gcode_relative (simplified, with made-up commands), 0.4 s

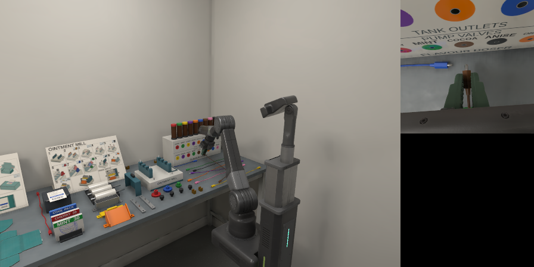R 709 -242 69, 46 2 -89, 2 -100 -1, 11. Base. Camera -720 867 732, 77 -58 -27, -60 -80 -1

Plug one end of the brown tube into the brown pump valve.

G91 G1 X13.3 Y1.2 Z0.4 A-0.5 B0.4 C0.0 S0.3
